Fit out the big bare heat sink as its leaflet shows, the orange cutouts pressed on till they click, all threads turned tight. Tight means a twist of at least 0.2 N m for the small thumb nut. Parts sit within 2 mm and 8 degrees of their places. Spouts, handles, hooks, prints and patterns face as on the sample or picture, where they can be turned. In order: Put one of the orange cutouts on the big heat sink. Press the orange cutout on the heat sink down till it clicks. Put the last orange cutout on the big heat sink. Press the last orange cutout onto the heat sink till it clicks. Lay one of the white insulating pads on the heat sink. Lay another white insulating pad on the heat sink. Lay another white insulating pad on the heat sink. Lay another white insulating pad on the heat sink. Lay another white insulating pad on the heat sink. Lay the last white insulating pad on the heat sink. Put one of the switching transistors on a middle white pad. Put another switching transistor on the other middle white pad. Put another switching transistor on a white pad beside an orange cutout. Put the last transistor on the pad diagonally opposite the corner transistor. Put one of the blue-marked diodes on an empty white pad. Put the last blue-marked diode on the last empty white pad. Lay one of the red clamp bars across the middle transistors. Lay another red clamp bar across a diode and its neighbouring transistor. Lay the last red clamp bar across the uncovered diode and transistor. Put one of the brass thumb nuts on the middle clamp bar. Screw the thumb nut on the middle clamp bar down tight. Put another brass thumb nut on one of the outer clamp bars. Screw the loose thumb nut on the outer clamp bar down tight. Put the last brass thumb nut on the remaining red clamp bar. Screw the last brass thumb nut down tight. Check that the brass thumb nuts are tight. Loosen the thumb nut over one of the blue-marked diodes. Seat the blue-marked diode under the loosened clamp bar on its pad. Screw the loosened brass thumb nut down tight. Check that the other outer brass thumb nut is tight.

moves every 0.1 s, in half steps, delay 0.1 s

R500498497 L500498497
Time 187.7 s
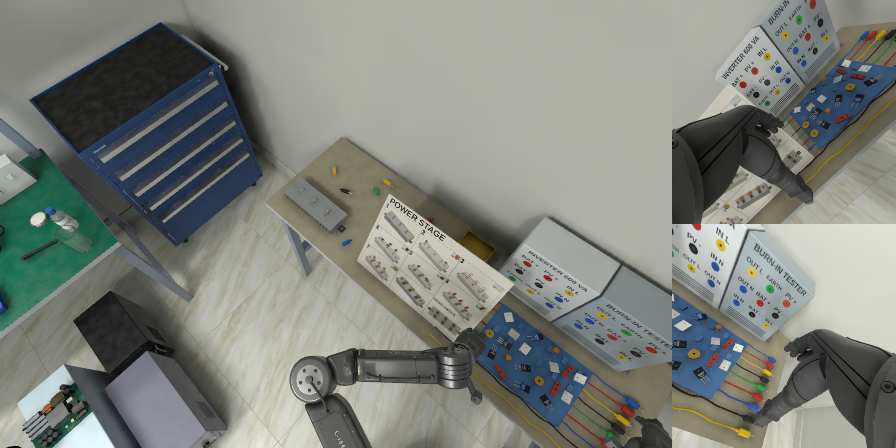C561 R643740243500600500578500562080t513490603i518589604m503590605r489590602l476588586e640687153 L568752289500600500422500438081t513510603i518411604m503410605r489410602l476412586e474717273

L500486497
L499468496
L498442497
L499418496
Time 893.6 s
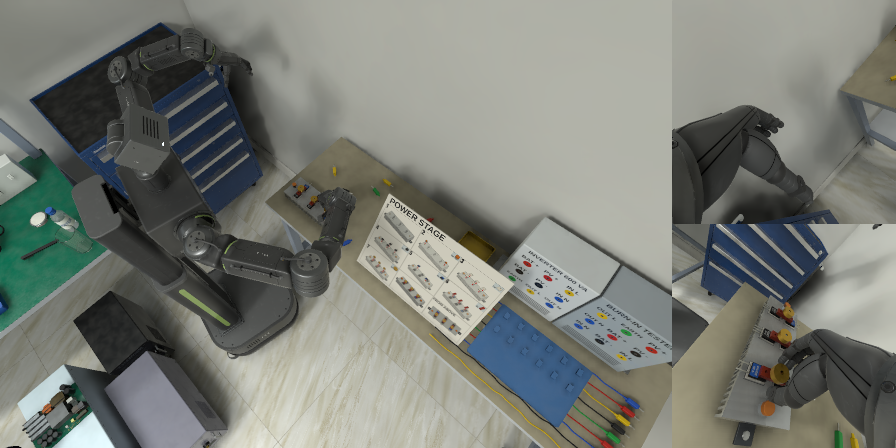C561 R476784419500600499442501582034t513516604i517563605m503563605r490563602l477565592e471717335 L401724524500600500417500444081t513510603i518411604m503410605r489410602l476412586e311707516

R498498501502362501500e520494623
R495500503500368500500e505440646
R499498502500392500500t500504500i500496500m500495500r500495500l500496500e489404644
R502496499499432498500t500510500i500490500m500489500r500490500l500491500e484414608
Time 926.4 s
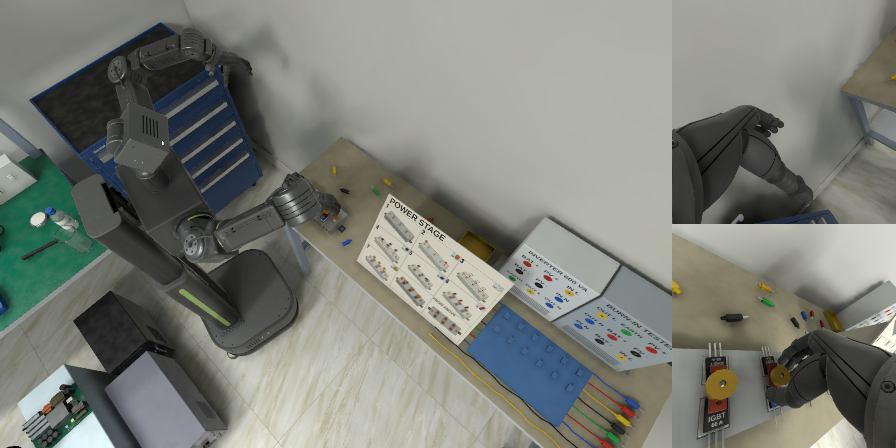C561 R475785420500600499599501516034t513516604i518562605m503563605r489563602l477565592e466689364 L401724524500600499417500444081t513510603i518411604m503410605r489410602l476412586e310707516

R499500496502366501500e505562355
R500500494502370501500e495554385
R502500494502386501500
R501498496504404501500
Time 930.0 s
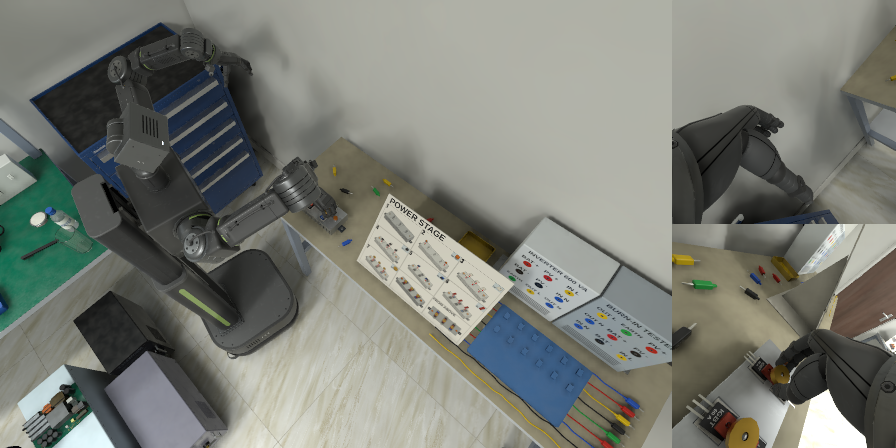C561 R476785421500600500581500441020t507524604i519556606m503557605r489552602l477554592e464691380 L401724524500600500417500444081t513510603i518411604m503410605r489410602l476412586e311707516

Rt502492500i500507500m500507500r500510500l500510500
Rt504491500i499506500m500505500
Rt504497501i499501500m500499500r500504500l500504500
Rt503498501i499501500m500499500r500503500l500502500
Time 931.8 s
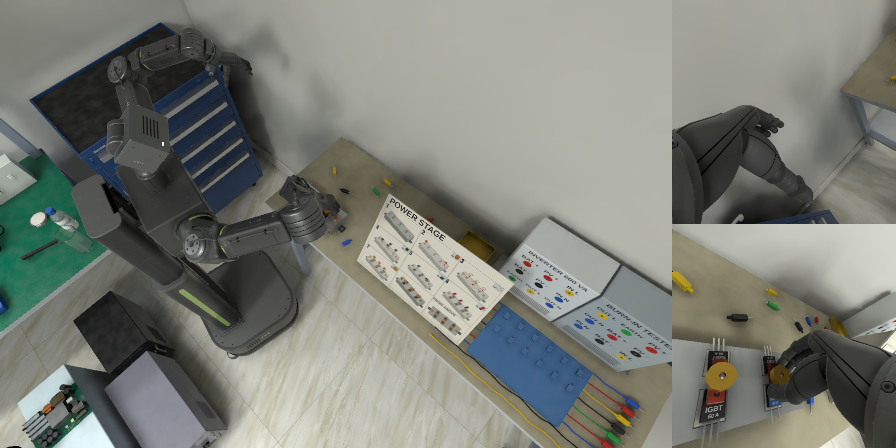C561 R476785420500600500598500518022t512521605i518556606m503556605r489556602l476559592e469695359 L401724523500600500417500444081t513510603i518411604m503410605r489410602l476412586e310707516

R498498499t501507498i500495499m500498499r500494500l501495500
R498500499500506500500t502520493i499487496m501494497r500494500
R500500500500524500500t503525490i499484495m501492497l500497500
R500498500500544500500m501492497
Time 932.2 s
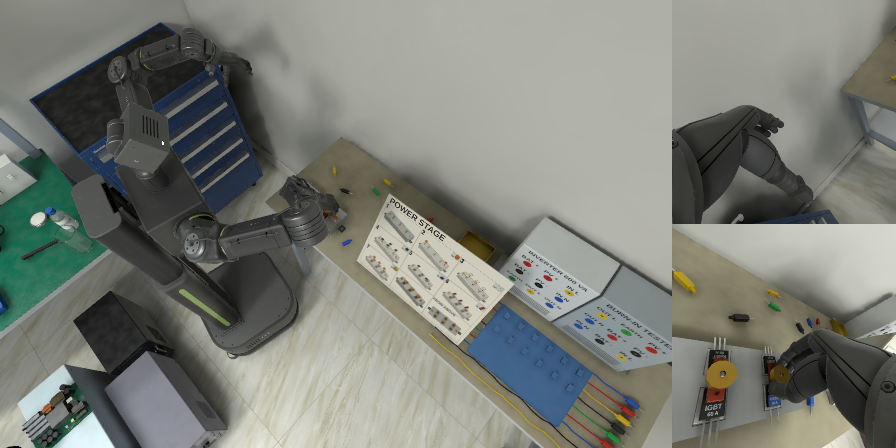C561 R475785420500600499598500517019t512524604i518555606m503554605r489550602l477552592e470696358 L401724524500600499417500444081t513510603i518411604m503410605r489410602l476412586e310707516

R500498500500556500500t505526489i499483494m500490496r500498500l500498500
R501498498500556500500t507524491i499484495e495496550
R499500498500552500500t508527489i499484494e484478560
R499500496500552500500t507528488i499484494m501489496e476464568
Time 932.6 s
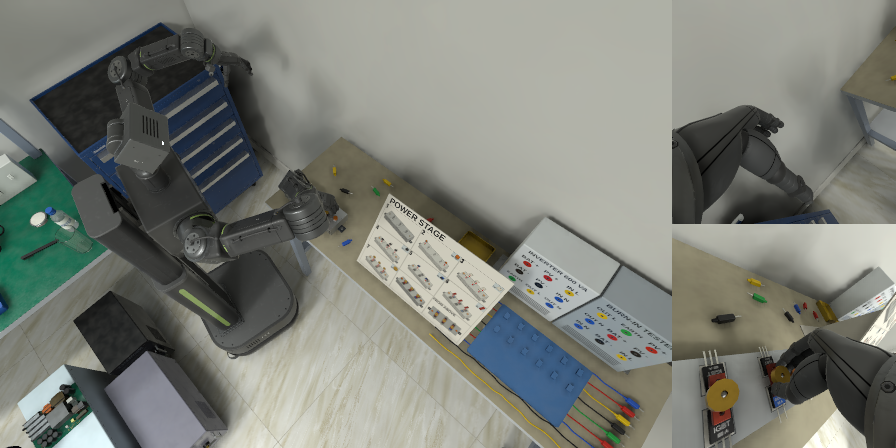C561 R476785421500600500600500490017t511524604i518553605m503555605r489547602l477549592e470697364 L401724524500600499417500444081t513510603i518411604m503410605r489410602l476412586e310707516

R500498494501552498500m501488495e475466566
R498498493500552500500t507526489i499486495e474472561
R498498491500552500500t508525490i499487495e476480554
R498498491500550500500t507518494i499491497m500490497e483490543
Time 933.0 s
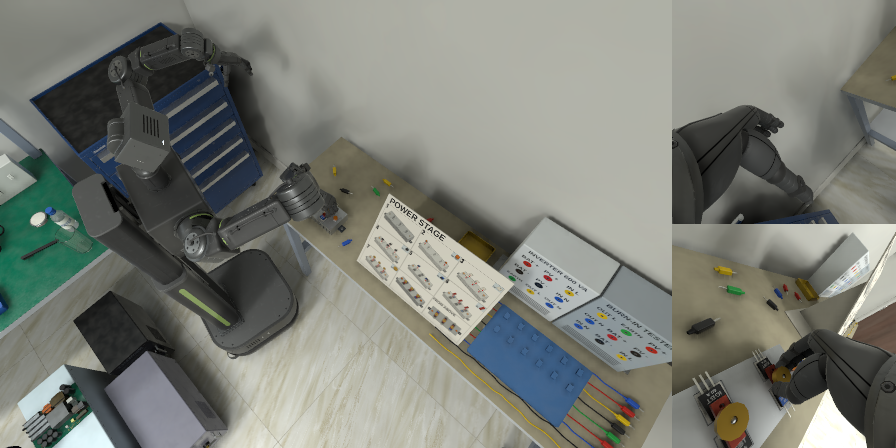C561 R476785421500600500592500462016t509525604i518552605m504556606r489547602l477549592e466691375 L401724524500600499417500444081t513510603i518411604m503410605r489410602l476412586e310707516

R498498491500538500500t504506499i499497499m500496499e488496532
R498498493498524499500t502499500i499501500m501500500r500501500l500501500e492496523
Rt503499500i499502500m500501500r500502500l500502500
Rt503498500i499502500m500501500r500503500l500503500
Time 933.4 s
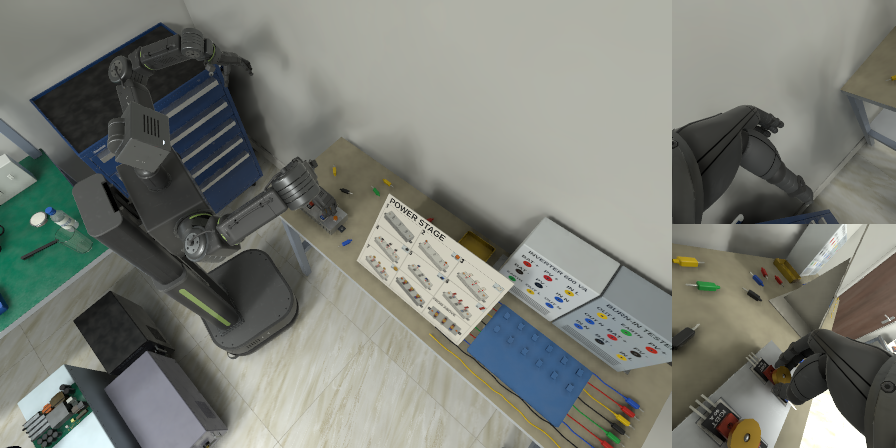C561 R476785421500600500582500443018t506524604i519552605m504557606r489547602l477549592e463689381 L401724524500600499417499444081t513510603i518411604m503410605r489410602l476412586e310707516

Rt501498500i499501500m500502500r500503500l500503500
Rt501494500i499504500m500505500r500507500l500507500
R501500498t502493500i499508499m500506499r500510500l500510500
Rt503495500m500503499r500510500l500510500
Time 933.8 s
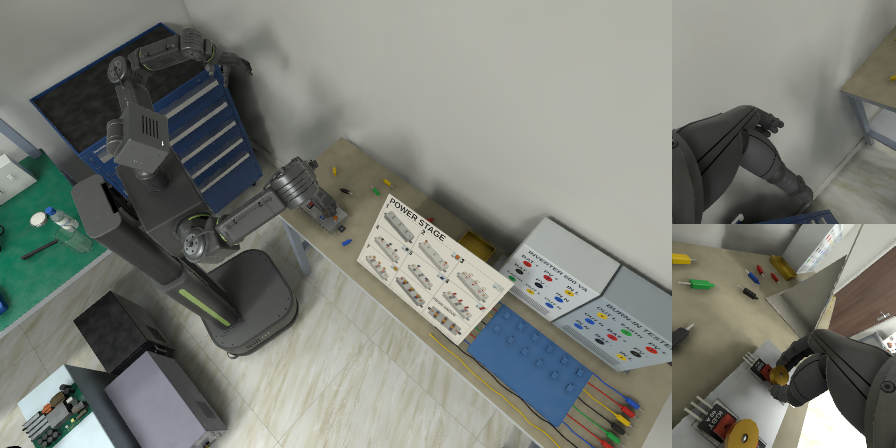C561 R476785420500600499580499440025t509520604i518557606m504560606r489552602l477554592e463689381 L401724524500600500417500444081t513510603i518411604m503410605r489410602l476412586e310707516

Ri500503500r500508500l500507500
Rl500504500
Rt501500501
hold
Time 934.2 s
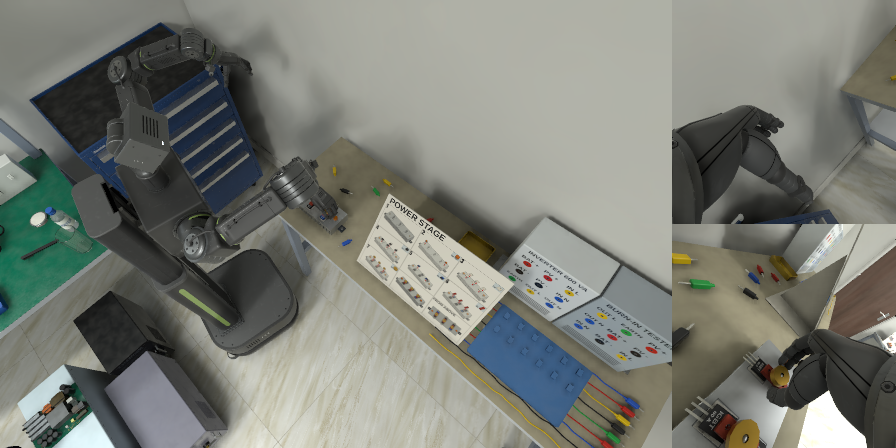C561 R476785420500600499580499440035t512516604i517563605m504563605r489563602l477564592e463689381 L401724524500600499417500444081t513510603i518411604m503410605r489410602l476412586e310707516

hold
R499486498502496501500
R499474498502488501500
R496462501502470501500
R490462506500452500500e489466472
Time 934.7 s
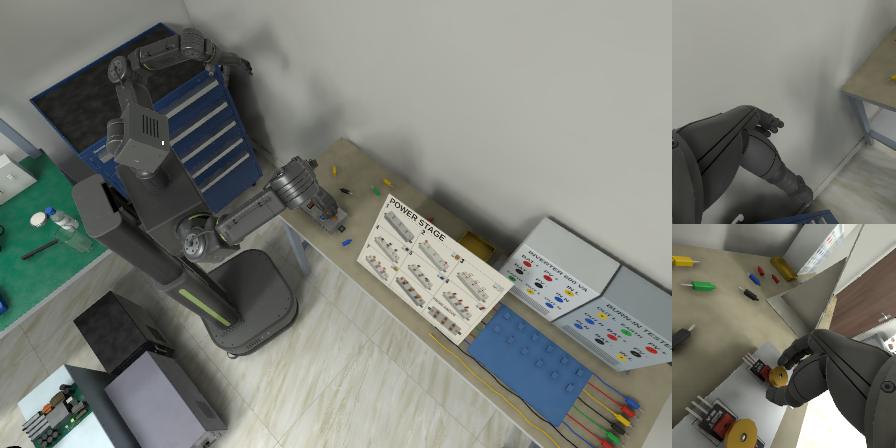C561 R476783420500600500582500442034t512516605i517563605m504563605r489563602l477565592e463688380 L401724524500600499417500444081t513510603i518411604m503410605r489410602l476412586e310707516

R484466512500438500500e486466474
R477474517500434500500
R474484520500432500500
R471492523500430500500e506500470
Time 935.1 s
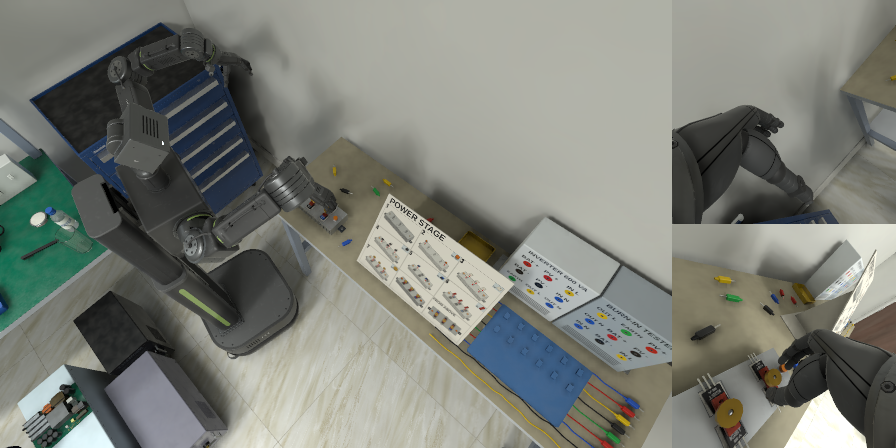C561 R474778423500600500595500470034t512516605i517563605m504563605r489563602l477565592e461682375 L401724524500600499417500444081t513510603i518411604m503410605r489410602l476412586e310707516

R469496525500428500500e518516463
R468498527502428501500e529534454
R468500527502428501500e534544449
R468504527501430502500e537558444
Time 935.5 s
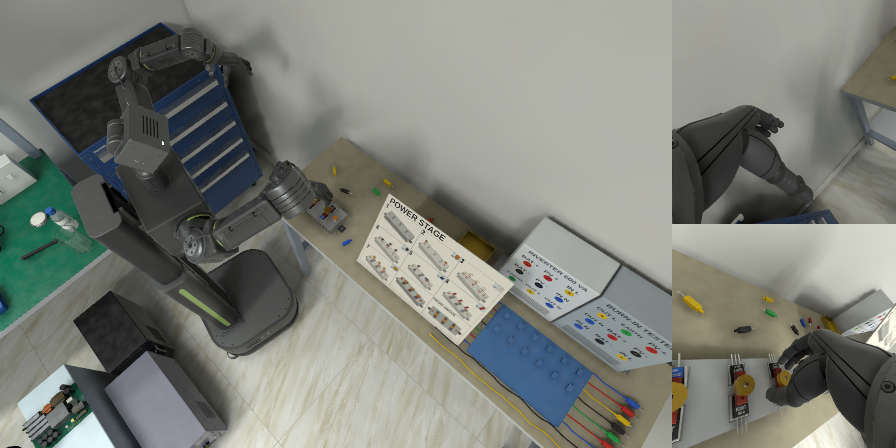C561 R469777427500600499599500512034t512516605i517563605m504563605r489563602l477565592e463684370 L401724524500600499417500444081t513510603i518411604m503410605r489410602l476412586e311707516

R471506523502434501500e537566444
R477510517502444501500e532568448
R487508511502462501500e522548464
R493506502
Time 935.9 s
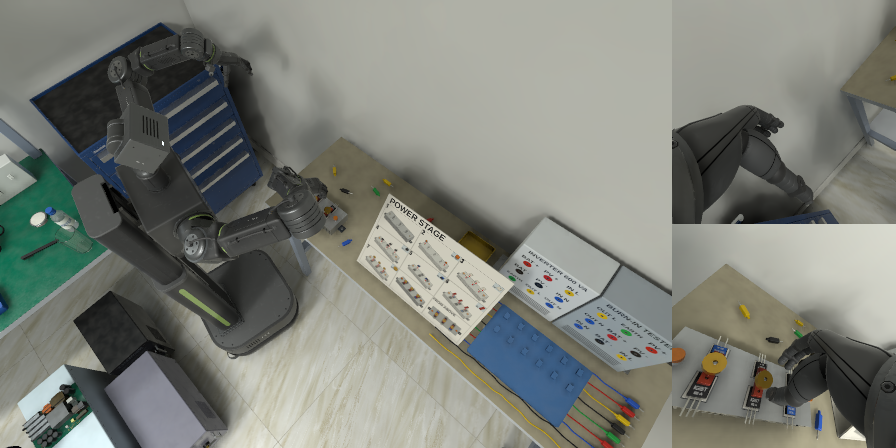C561 R464778432500600500587500549034t512516605i517563605m504563605r489563602l477565592e468693361 L401724524500600499417500444081t513510603i518411604m503410605r489410602l476412586e310707516

hold
hold
hold
R499510496
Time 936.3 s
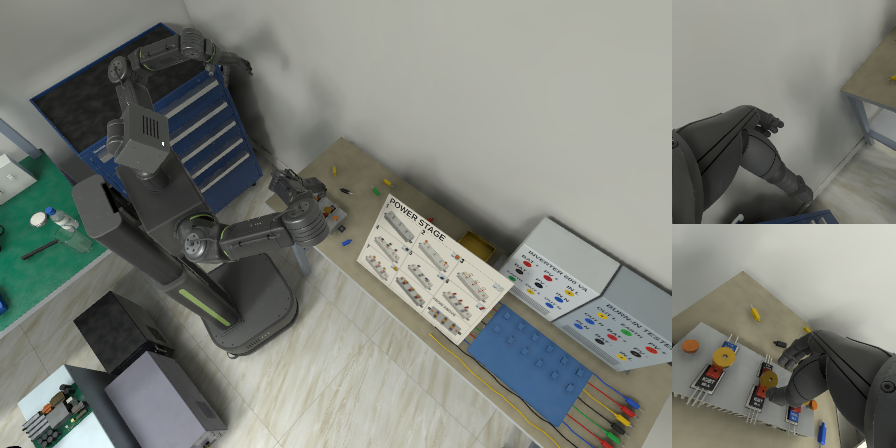C561 R463778432500600500583500556034t512516605i517563605m504563605r489563602l477565592e470697358 L401724524500600499417500444081t513510603i518411604m503410605r489410602l476412586e310707516

R497520495e511526497
R498528493e513538497
R497528495e513542497
R499524496
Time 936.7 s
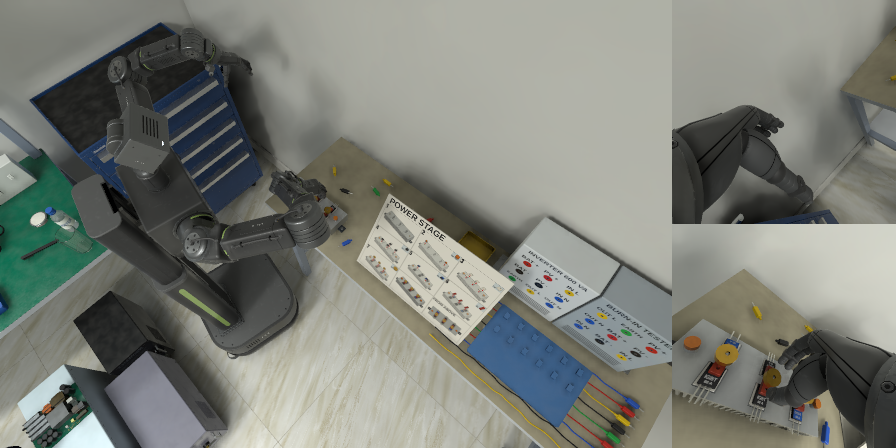C561 R463781432500600500583500556034t512516605i517563605m504563605r489563602l477565592e471700358 L401724524500600499417500444081t513510603i518411604m503410605r489410602l476412586e310707516

R499518498
hold
hold
hold
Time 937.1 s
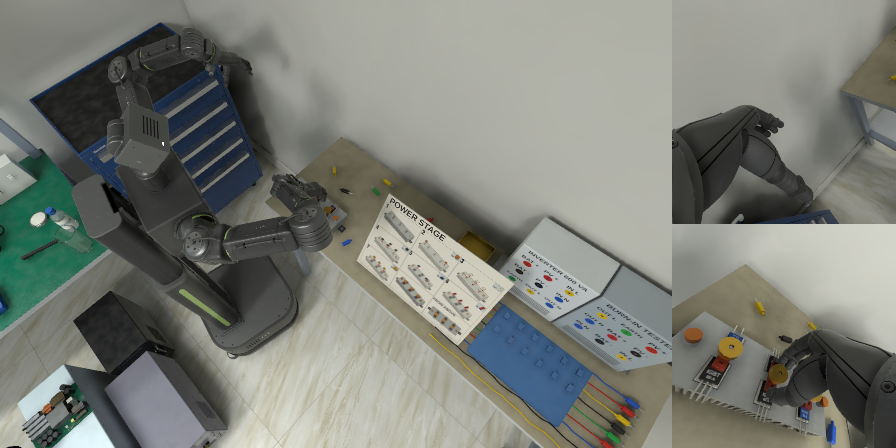C561 R463785432500600500583500556034t512516605i517563605m504563605r489563602l477565592e472704358 L401724524500600499417500444081t513510603i518411604m503410605r489410602l476412586e311707516

hold
R499502498500484500500e503512482
R499502498500468500500e506526460
R499502498500448500500e505540439
R501500496500434500500
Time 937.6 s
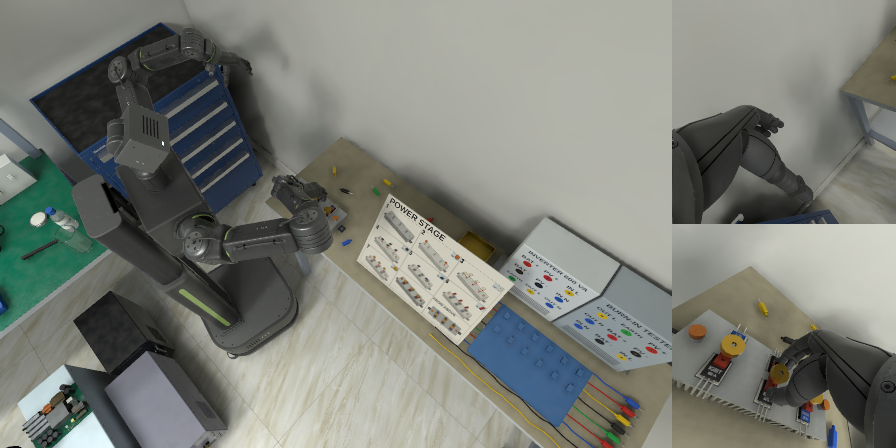C561 R462785432500600500579500562034t512516605i517563605m504563605r489563602l477565592e473706356 L401724524500600499417500444081t513510603i518411604m503410605r489410602l476412586e311707516

R501500496502424501500e495528431
R499498496502424501500t500504500i500497500m500497500r500497500l500499500e493522438
R499498498502444499500t500506500i500492500m500491500r500491500l500493500
Rt500506500i500490500m500489500r500489500l500489500
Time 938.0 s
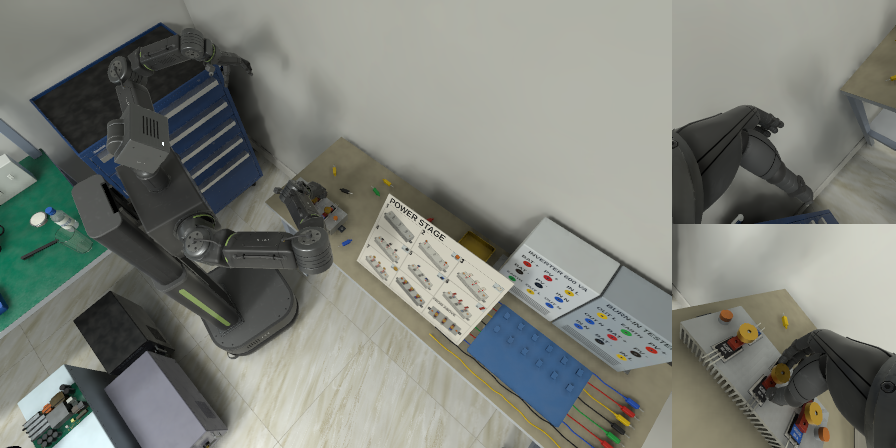C561 R462785432500600499548501588033t512517605i517562605m504562605r489563602l477565592e472711345 L401724524500600499417500444081t513510603i518411604m503410605r489410602l476412586e310707516

Rt500506500i501500500m499500500r500495500l500494500
R499500498500500500500t500505500i500501499m500502499r500497500l500495500
Ri500499499m500500499r500498500
R499498496499506502500t501508497i500491498m500493498r500495500l500495500
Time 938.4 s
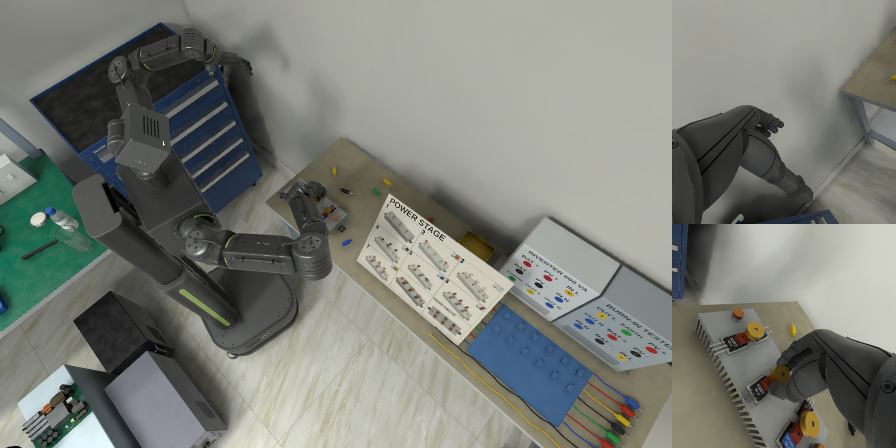C561 R463785432501600500536500593022t512524605i518559606m503559606r489554602l477555592e472711342 L401724524500600499417499444081t513510603i518411604m503410605r489410602l476412586e310707516

R499498498500524500500t502516494i500486497m500490498
R499498498500544500500t502521491i499483496m500490497
R499498498500556500500t503524490i499482495m501491497
R499498498500556500500t504527488i498481494m501490497
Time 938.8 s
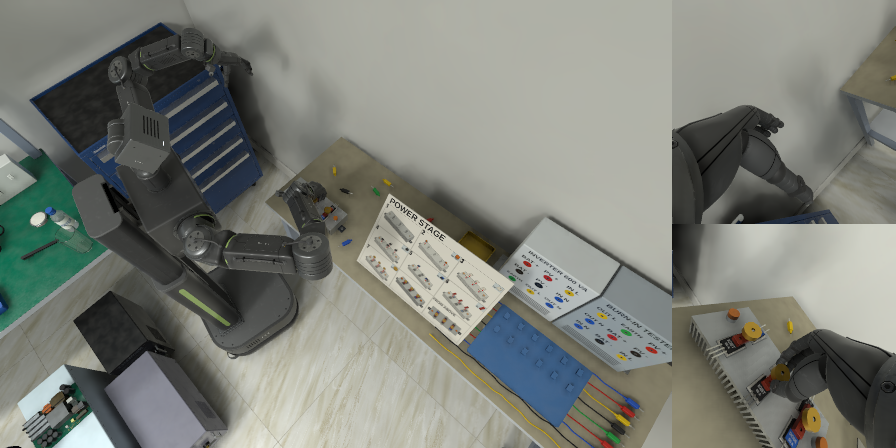C561 R463785432500600500542500591018t512526604i519557605m503556605r489549602l477551592e472713343 L401724524500600499417500444081t513510603i518411604m503410605r489410602l476412586e311707516

R499498498500554500500t506528486i498480493m501489496
R501498498500552500500t509531484i498479492m500487495
R501500496500552500500t511529485i498480493m500487495e504502549
R501498496500552500500t512527487i498482493e502488554
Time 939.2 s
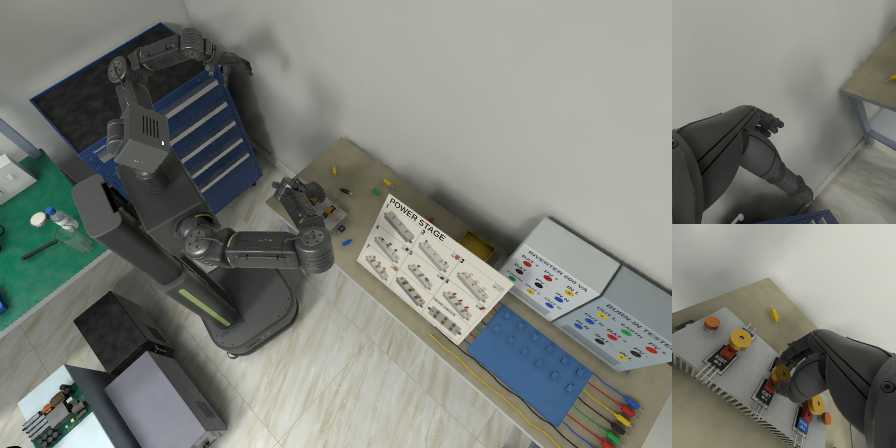C561 R462785432500600500571500570016t507528603i519555606m504557606r489549602l477550592e474715349 L401724524500600499417500444081t513510603i518411604m503410605r489410602l476412586e310707516

R501498496500552500500t513525488i497484494m500488495e497470565
R501498496498550499500t510519493i498488496m500492497e495458567
R501498496499538498500t503507498i499496499m500497499e494460556
R499498496499524498500t499500500i501500500m501501500r500501500l500501500
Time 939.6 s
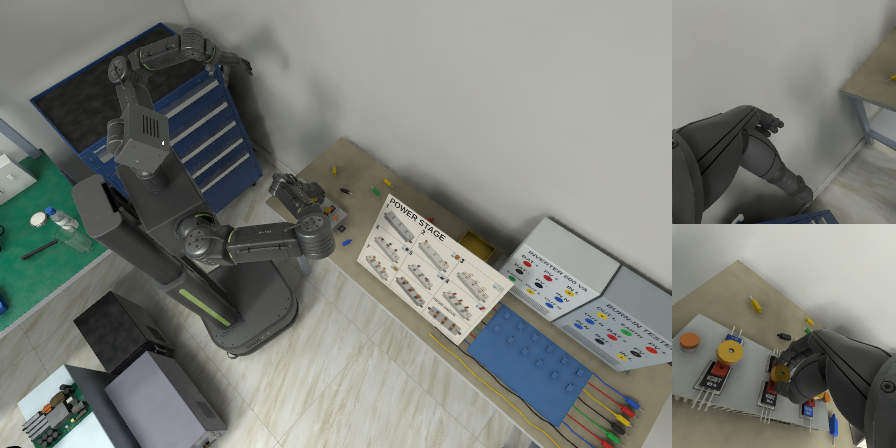C561 R462785432500600501587500550016t506527603i519555605m503557606r489549602l477550592e474712358 L401724524500600499417500444081t513510603i518411604m503410605r489410602l476412586e310707516

Rt500499500i500501500m501502500r500502500l500502500e497482518
Rt501499500i499501500m500502500r500503500l500503500
Rt501498500i499502500m500503500r500503500l500503500
Rt502493500i499504499m500505500r500507500l500507500
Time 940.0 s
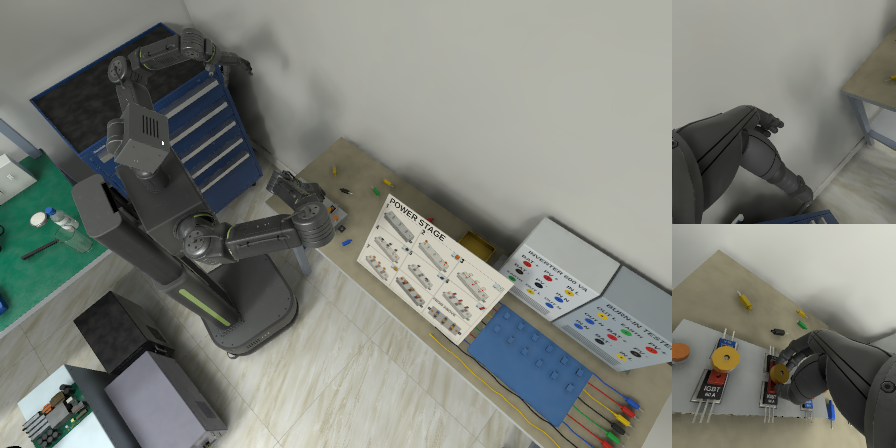C561 R463785432501600500593499537020t505526603i520558606m503558606r489550602l477552592e473708363 L401724524500600499417500444081t513510603i518411604m503410605r489410602l476412586e311707516

Rt504491501i499506499m500505500r500510500l499512500
Rt505493501i498505499m500502499r500510500l500509500
Rt504496501i499502500l501506499
Rt503498501i499499501
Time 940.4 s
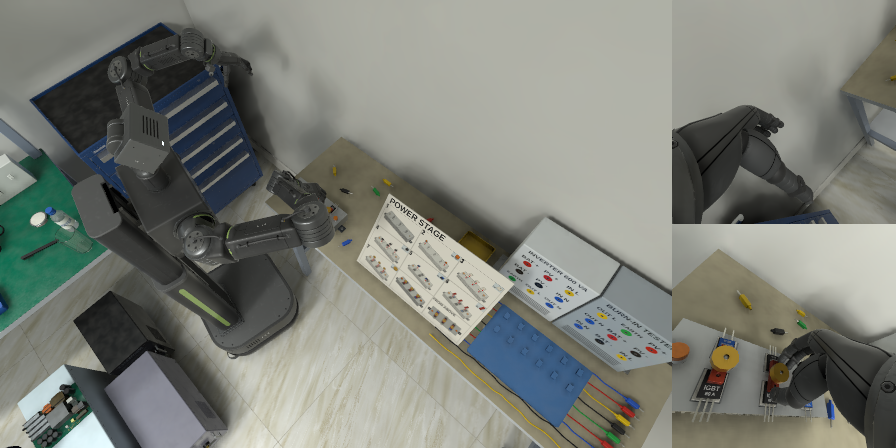C561 R463785432500600500593500537032t508518604i519563605m503563606r489559602l476562592e473708363 L401724524500600499417500444081t513510603i518411604m503410605r489410602l476412586e310707516

Rt502499500i500498500
hold
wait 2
R498486499500498500500t500501500e495478503
R498472501e491458504
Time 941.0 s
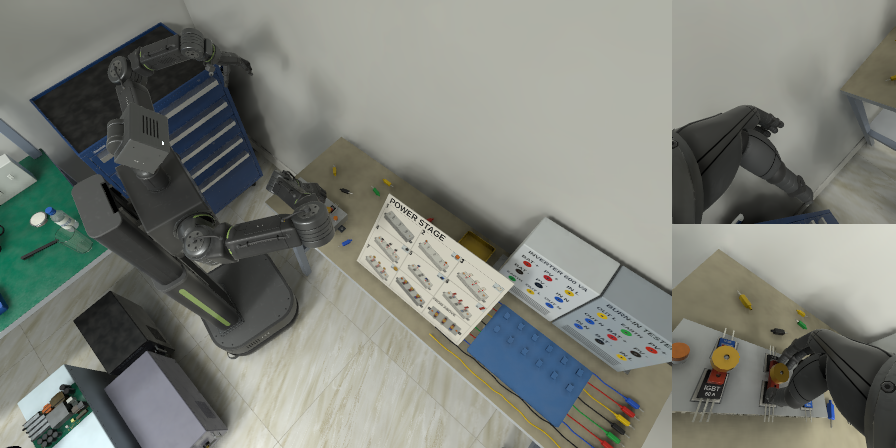C561 R463785432501600500593500537034t512516604i518563605m503563605r489563602l477565591e473708363 L401724524500600499417500444081t513510603i518411604m503410605r489410602l476412586e310707516

R492462508500494500500e488454507
R484464512500490500500e490464508
R476474521500486500500e492476516
R470484529502484501500
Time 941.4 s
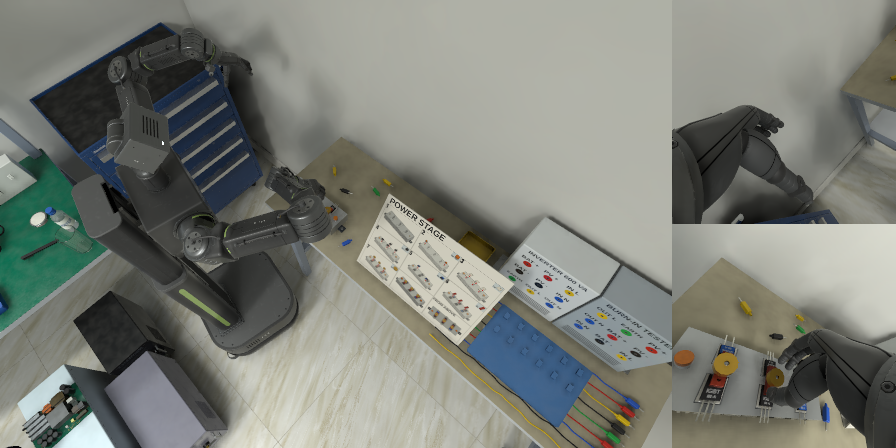C561 R461780433500600500592500540034t512516604i518563605m503563605r489563602l477565591e471701364 L401724524500600499417500444081t513510603i518411604m503410605r489410602l476412586e310707516

R461492539501482502500
R454496548499478502500
R455498546500478500500
R461500537500482500500
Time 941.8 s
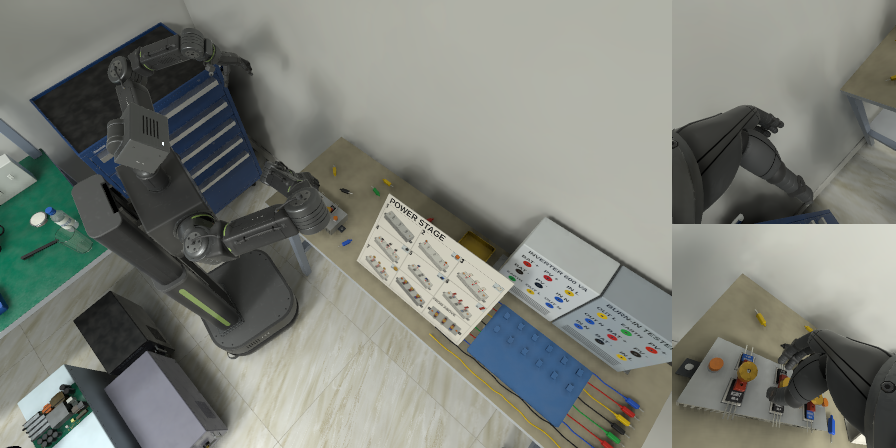C561 R456778440500600500587500549034t512517604i518563605m503563605r489563602l477565591e470700370 L401724524500600500417500444081t513510603i518411604m503410605r489410602l476412586e311707516

R476500523
R488500507
R496498499502498501500
hold
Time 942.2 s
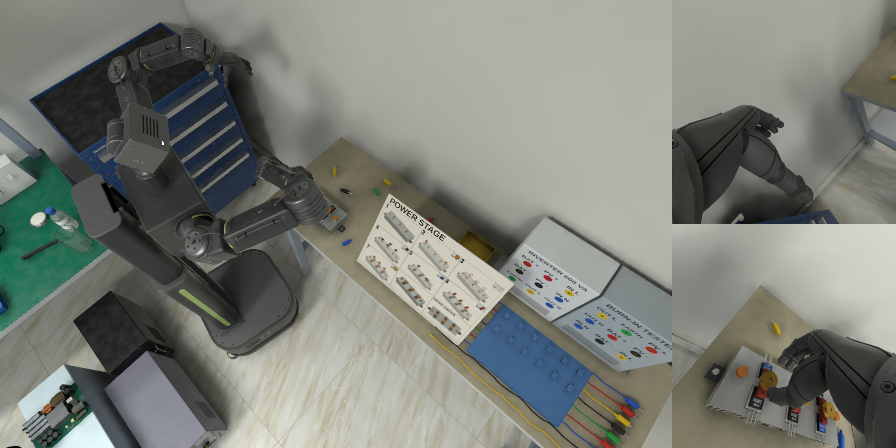C561 R451778445500600499583500556034t512517604i518563605m503563605r489563602l477565591e469700375 L401724524500600499417500444081t513510603i518411604m503410605r489410602l476412586e311707516

hold
R499510498
R499520498
R499530498t500499500e500514515
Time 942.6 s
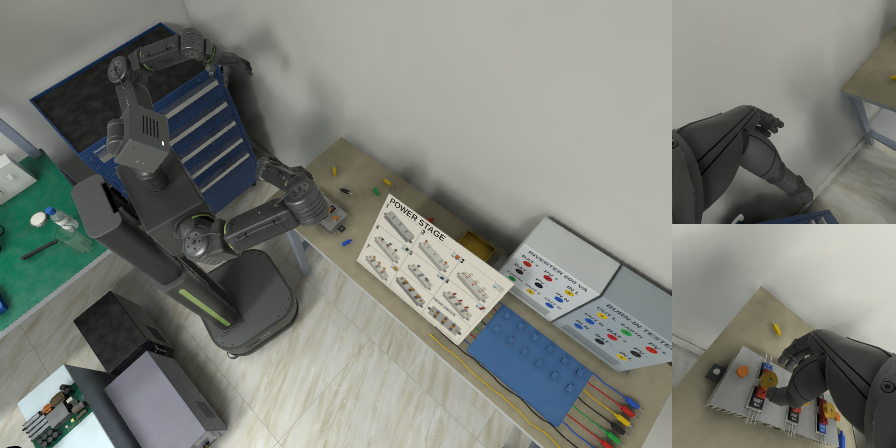C561 R450778445500600500583500556034t512517604i518563605m503563605r489563602l477565591e469700375 L401724524500600499417500444081t513510603i518411604m503410605r489410602l476412586e310707516

R501530498
R501524498
R499518496
hold
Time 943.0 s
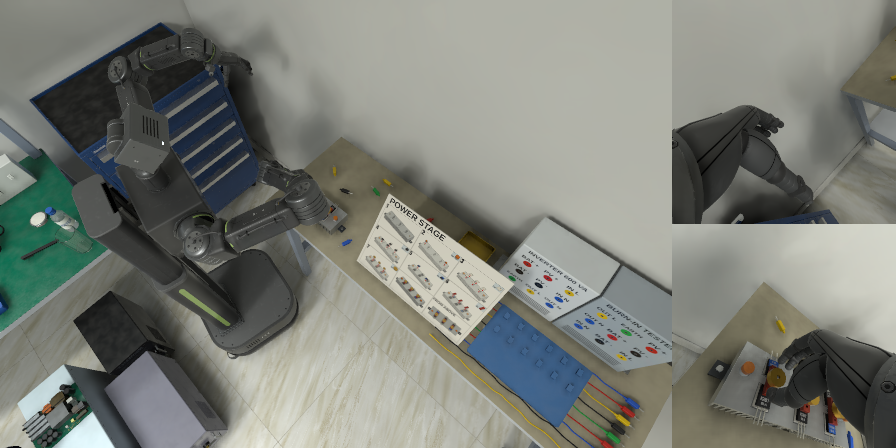C561 R450783445500600500583500556034t512516604i518563605m503563605r489563602l477565591e470703377 L401724524500600499417500444081t513510603i518411604m503410605r489410602l476412586e310707516

R499504496
hold
hold
R498500499500486500500
R498502499500470500500
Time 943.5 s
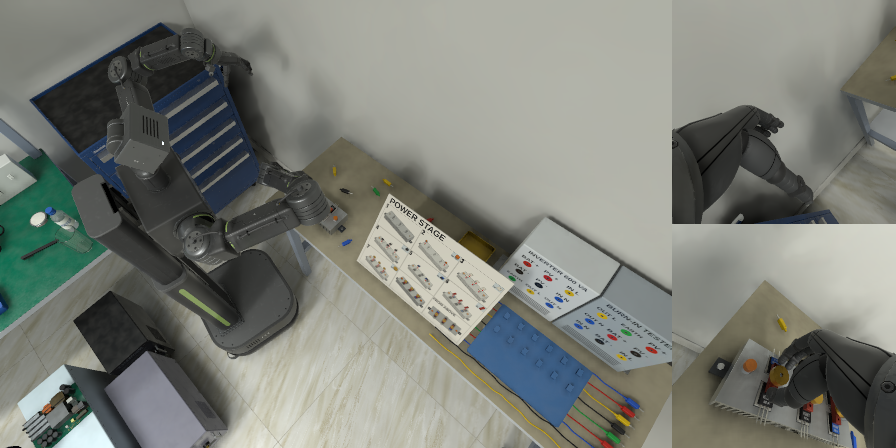C561 R450785445500600500583500556034t512516604i518563605m503563605r489563602l477565591e470704377 L401724524500600499417500444081t513510603i518411604m503410605r489410602l476412586e310707516

R499502498500448500500
R501500496500434500500e507490448
R501498496500424500500
R499498496502424501500t500502500i500498500m500498500r500497500l500496500e506498444
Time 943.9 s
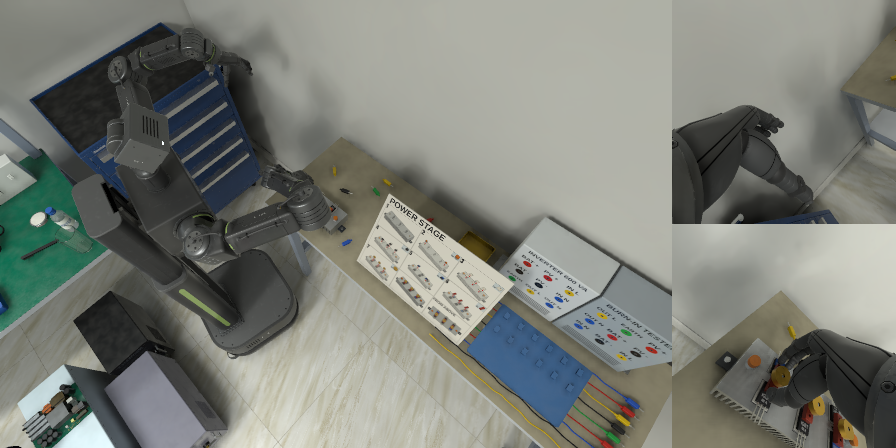C561 R450785445500600499566500575034t512516604i518563605m503563605r489563602l477565591e471704372 L401724524500600499417500444081t513510603i518411604m503410605r489410602l476412586e311707516

R499498496502444501500t500508500i500493500m500492500r500491500l500491500e508510454
R499498496502468501500t500507500m500494500r500494500l500494500
R501498498500490500500t501509499i499496500m500499500r500496500l500496500
R501498498500500500500t501500500i500499500m500499500r500498500
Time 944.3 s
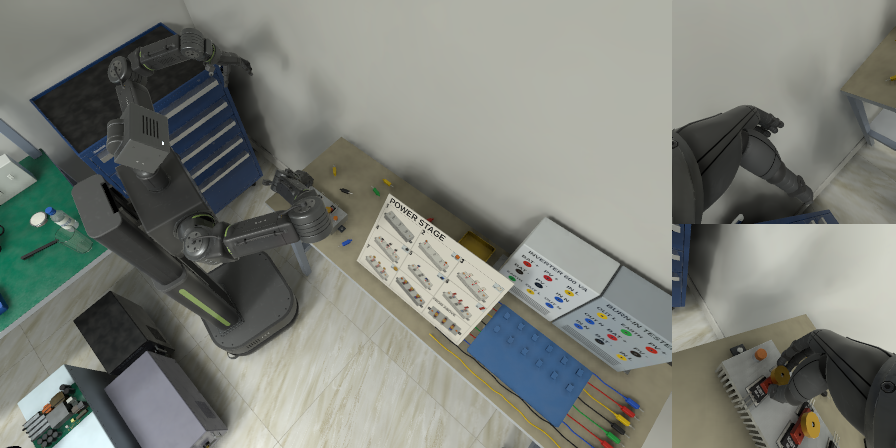C561 R450785445500600500536500593023t512521604i518557605m503557605r489557602l477558591e472704364 L401724524500600499417500444081t513510603i518411604m503410605r489410602l476412586e310707516

Rt500498500i500501500m500496500r500496500l500496500
R499500498500506500500
R499500498500524500500m500495500
R499500498500544500500t501510498i500495499m500498499r500498500l500498500
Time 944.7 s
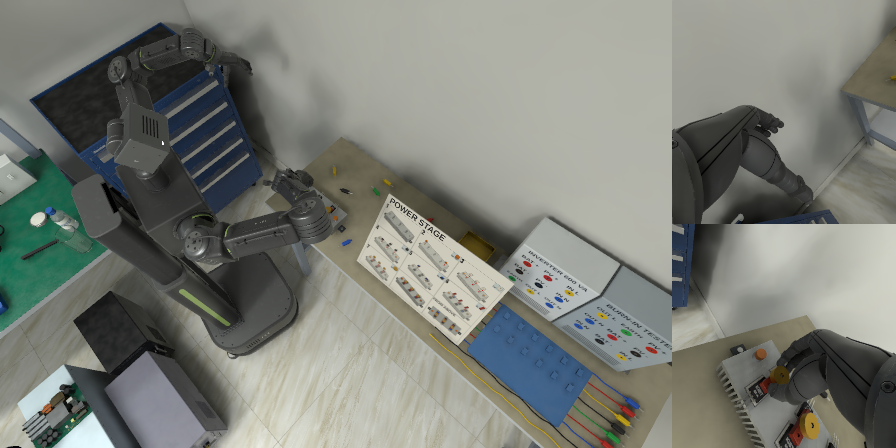C561 R450785445500600500536500593023t513521604i518558605m503555605r489553602l477555591e472704364 L401724524500600499417500444081t513510603i518411604m503410605r489410602l476412586e310707516

R498498499500556500500t502523493i499488497m500495498
R498498499500556500500t504533485i499483494m501492496
R500498500501554498500t505533485i499483494m501490496e498508541
R500498500501552498500t508533484i499482493m501488495r500499500l500499500
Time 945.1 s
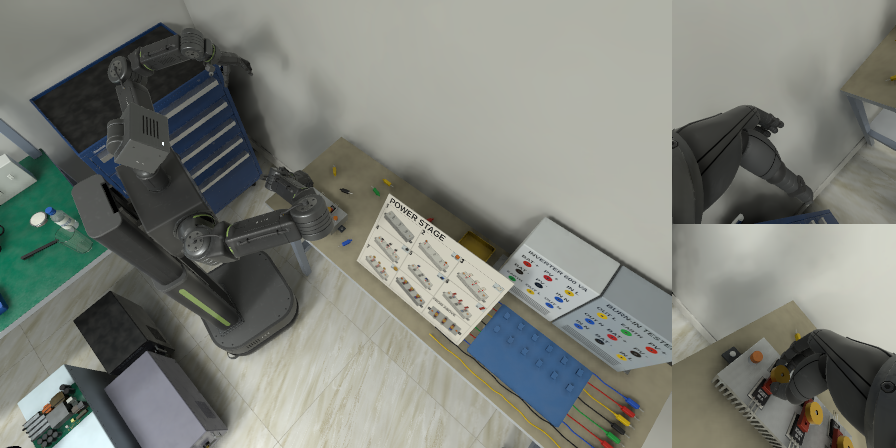C561 R450785445500600499557501582018t511524604i518555605m503555605r489551602l477553591e472707368 L401724524500600500417500444081t513510603i518411604m503410605r489410602l476412586e310707516

R500498500501552498500t510532485i499482494e489496551
R500498500500552500500t512532484i499483494e481476557
R501498498500552500500t514533484i499484494e473460563
R503498497500550500500t508525489i499489496m500490496e467452564
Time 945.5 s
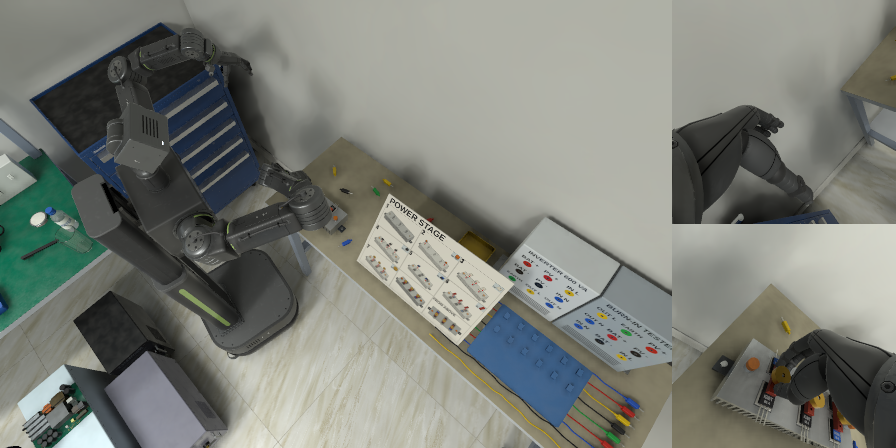C561 R450785445500600500579500562017t506525603i518553605m504556605r489551602l477552591e471706376 L401724524500600499417500444081t513510603i518411604m503410605r489410602l476412586e310707516

R503498495501536498500t499508498i499497499m500496499e471458548
R503498495501522498500t496499500i500502500m500499500r500501500l500501500e477468533
Rt498498500i500503500m499500500r500502500l500502500
Rt499498499i500503500m500501499r500503500l500503500
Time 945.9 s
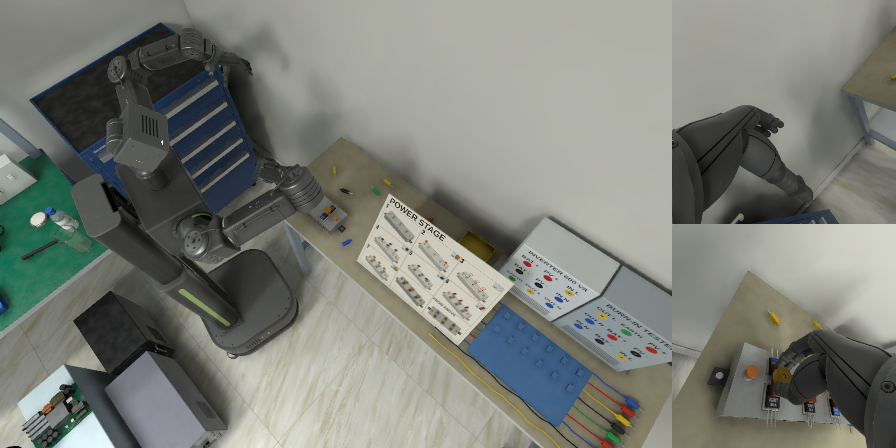C561 R450785446500600500592500539018t507524604i519553605m505558606r489551602l477552591e466699385 L401724524500600499417500444081t513510603i518411604m503410605r489410602l476412586e311707516

Rt499498499i500503500m500502499r500503500l500503500
Rt500493500i499505500m500505500r500507500l500507500
Rt503493501i499508500r500510500l500509500
Rt505495501i499506500l500508500
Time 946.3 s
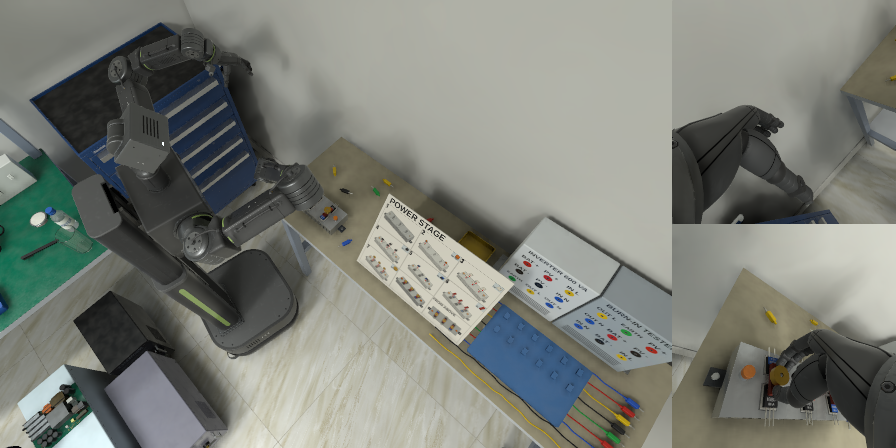C561 R451785445500600500593499537026t507520603i519558605m504560605r489555602l477557591e465698386 L401724524500600500417500444081t513510603i518411604m503410605r489410602l476412586e311707516

Ri500502501m499501500
R501492498e496488501
R501478498t502500500i500499500e485466502
R501458496t501495501i500505500m500505500r500505500l500506500e481450493
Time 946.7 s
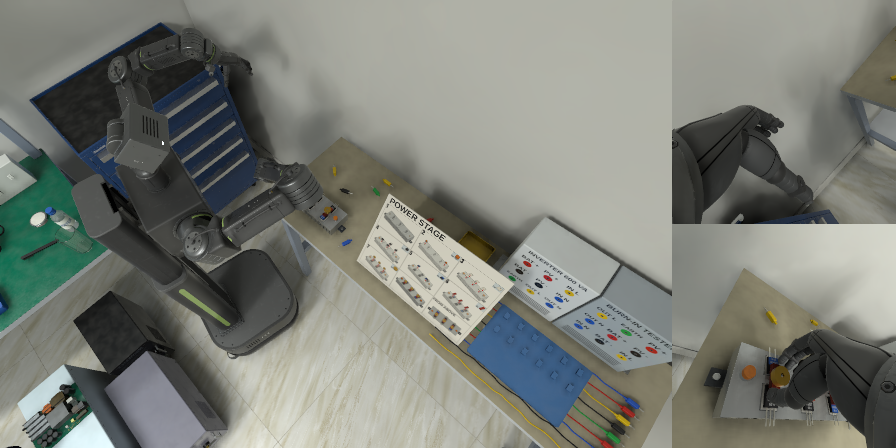C561 R450785445500600500593500537035t511516604i518563606m503563606r489563602l477565591e465698386 L401724524500600499417500444081t513510603i518411604m503410605r489410602l476412586e311707516

R502442494t501489501i500511500m500511500r500511500l500511500e482444481
R505430489t500485500i500515500m500515500r500515500l500514498e486448465
R512428485t500483500i500517500m500517500r501516499l500513496e491452454
R520428478t500484498i499513499m500517499r501514500l500512494
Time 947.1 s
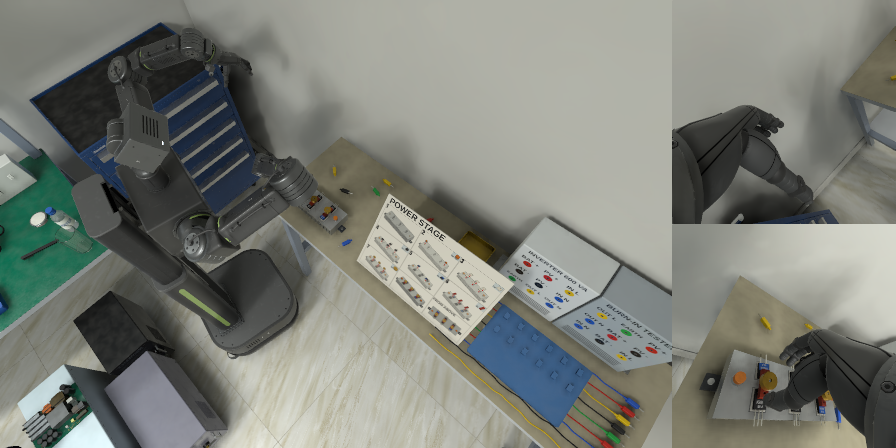C561 R451777445501600500593499537055t512506605i518573606m503573606r489574603l477576591e462689383 L401724524500600499417500444081t513510603i518411604m503410605r489410602l476412586e310707516

R528428472i500510498m500511499l500508496
R529432468r500507500
R527442468
R521458476i500501500
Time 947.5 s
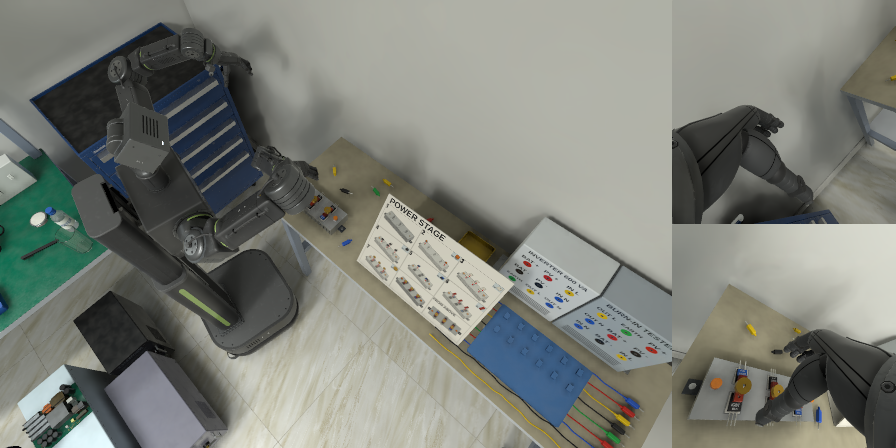C561 R455765441500600500593499537080t512491603i518588604m503589605r490588603l476588586e461682372 L401724524500600499417500444081t513510603i518411604m503410605r489410602l476412586e311707516

R512476487
hold
hold
R499500498
